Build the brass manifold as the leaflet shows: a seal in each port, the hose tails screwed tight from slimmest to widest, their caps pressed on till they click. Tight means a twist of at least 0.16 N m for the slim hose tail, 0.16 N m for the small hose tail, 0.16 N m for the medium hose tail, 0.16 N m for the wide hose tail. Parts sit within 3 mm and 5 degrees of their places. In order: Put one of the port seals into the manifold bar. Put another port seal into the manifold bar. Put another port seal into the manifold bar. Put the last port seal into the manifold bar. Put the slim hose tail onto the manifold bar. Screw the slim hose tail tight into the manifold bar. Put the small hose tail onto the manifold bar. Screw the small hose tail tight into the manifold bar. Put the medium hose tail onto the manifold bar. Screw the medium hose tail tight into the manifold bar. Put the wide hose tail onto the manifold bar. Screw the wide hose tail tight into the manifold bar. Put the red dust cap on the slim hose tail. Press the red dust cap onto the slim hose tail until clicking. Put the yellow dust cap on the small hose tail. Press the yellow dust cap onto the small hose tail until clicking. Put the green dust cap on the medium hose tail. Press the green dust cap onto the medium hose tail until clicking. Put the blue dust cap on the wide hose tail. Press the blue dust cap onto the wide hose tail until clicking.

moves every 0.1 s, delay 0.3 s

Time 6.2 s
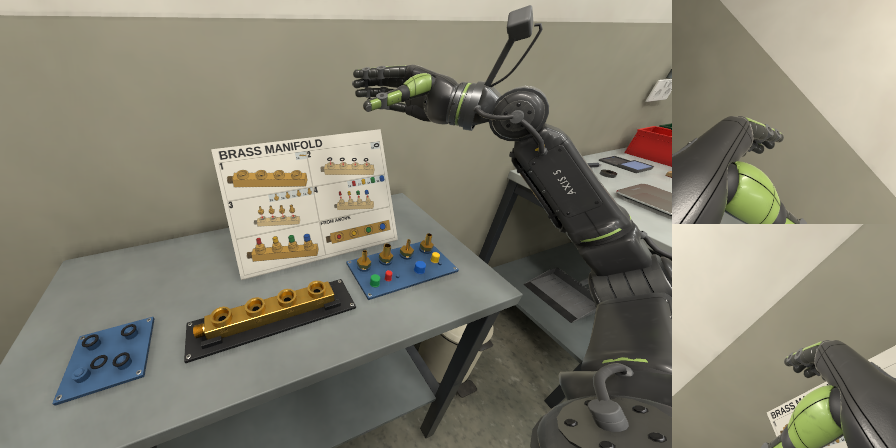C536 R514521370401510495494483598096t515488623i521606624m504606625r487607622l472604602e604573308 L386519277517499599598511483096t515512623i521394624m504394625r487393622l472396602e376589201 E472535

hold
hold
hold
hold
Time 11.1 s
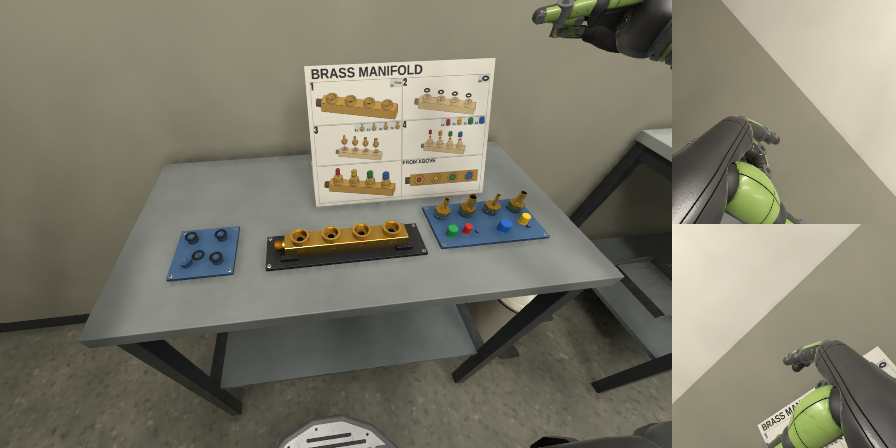C548 R564514357404504529528485595096t515488623i523606624m506606625r490540566l479539560e626568269 L412514317551499586585511449072t515512623i515395624m506457574r490460566l479461560e376584247 E493547

R497471483492487528500e501498498
R500468483491486531500e501499498
R504468484489485534500e501499498
R509467485486483538500e501499498
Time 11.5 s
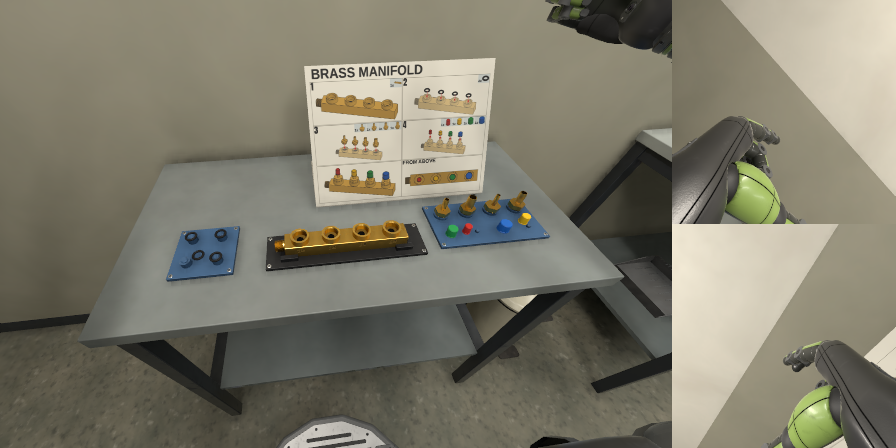C548 R561504351405475517517500599096t515488623i523606624m506606625r490540566l479539560e627567268 L412514317551499586585511449072t515512623i515395624m506457574r490460566l479461560e376584247 E493547

R515468487484481541500e501499498
R520471491483479543500e501499498
R525476497481478544500e501499498
R529483503478477546500
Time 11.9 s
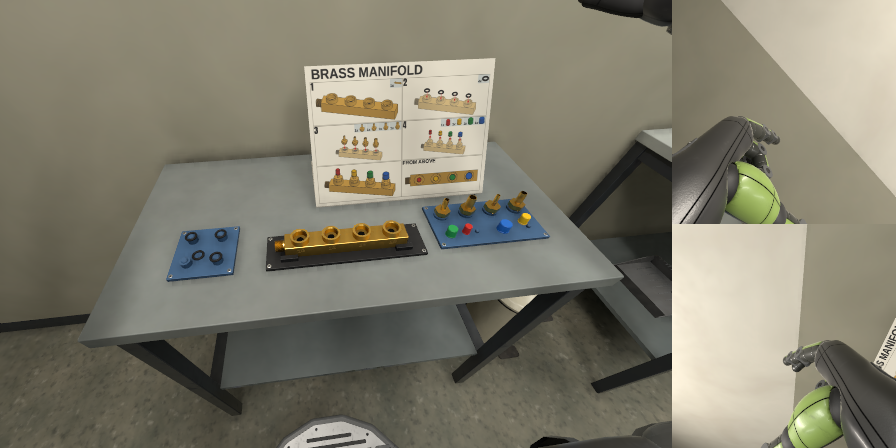C548 R565488344429430505488520597096t515488623i523606624m506606625r490540566l479539560e628567266 L412514317551499586585511449072t515512623i515395624m506457574r490460566l479461560e376584247 E493547

R530491508476477547500
R530501513475477548500
R528510517474477548500e502497496
R524520520472478548500e502496496
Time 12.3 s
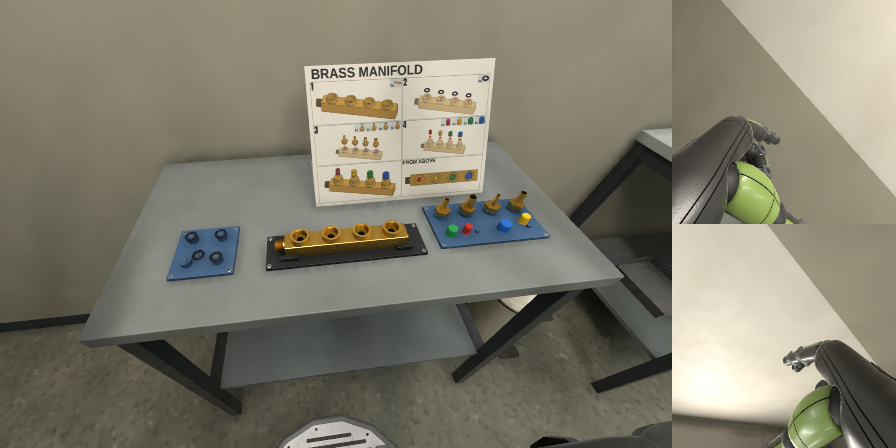C548 R578478344485403517443523579096t515488623i523606624m506606625r490540566l479539560e628566266 L412514317551499586585511449072t515512623i515395624m506457574r490460566l479461560e376584247 E493547

R519529521472480547500e502496496
R512538520471482546500
R506544518471484545500
R500549514470486543500
